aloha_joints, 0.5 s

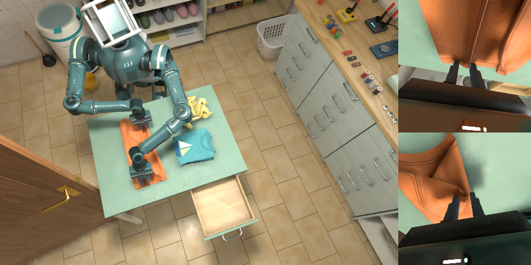R joints 87 -7 -96 97 -100 85 -102, 322 131 839, 10 3 -99, -45 89 -2, 26. L joints 86 31 -99 76 -118 68 -105, 639 205 828, 45 15 -88, -36 93 -3, 26. Torso joints 315. Base. Camera 897 529 2184, -40 -5 -92, -14 99 0
[1.502, 0.542, -1.720, 1.335, -2.063, 1.186, -1.827, 0.24, 1.519, -0.127, -1.670, 1.688, -1.743, 1.479, -1.780, 0.24, 0.315, 0.000, 0.000, 0.000]

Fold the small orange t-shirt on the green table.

[1.513, 0.634, -1.733, 1.426, -2.072, 1.201, -1.835, 0.24, 1.506, -0.192, -1.669, 1.642, -1.752, 1.464, -1.760, 0.24, 0.315, 0.000, 0.000, 0.000]
